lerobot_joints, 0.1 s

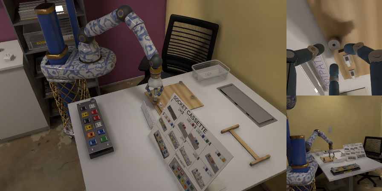R joints 14 54 -23 86 27 45 -22, 519 -265 69, 0 0 -100, 90 -43 0, 40, tips 0 -28 146, 24 14 146, -24 14 146. Torso joints 525. Base. Camera 514 -1331 962, -5 77 -64, 100 5 -2
{"j1.pos": 14.4, "j2.pos": 53.9, "j3.pos": -23.3, "j4.pos": 86.5, "j5.pos": 26.5, "j6.pos": 45.0, "j7.pos": -22.5, "grip.pos": 28, "thumb_x.pos": 0.0, "thumb_y.pos": -28.3, "thumb_z.pos": 146.2, "index_x.pos": 24.2, "index_y.pos": 13.7, "index_z.pos": 146.3, "middle_x.pos": -24.4, "middle_y.pos": 13.7, "middle_z.pos": 146.4, "t1.pos": 524.5, "forward.pos": 0.0, "left.pos": 0.0, "turn_left.pos": 0.0}

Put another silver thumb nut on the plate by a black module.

{"j1.pos": 14.8, "j2.pos": 54.5, "j3.pos": -22.8, "j4.pos": 86.6, "j5.pos": 26.5, "j6.pos": 44.2, "j7.pos": -23.5, "grip.pos": 28, "thumb_x.pos": 0.0, "thumb_y.pos": -28.7, "thumb_z.pos": 146.4, "index_x.pos": 24.1, "index_y.pos": 13.6, "index_z.pos": 146.3, "middle_x.pos": -24.5, "middle_y.pos": 14.1, "middle_z.pos": 146.5, "t1.pos": 524.5, "forward.pos": 0.1, "left.pos": 0.1, "turn_left.pos": 0.0}
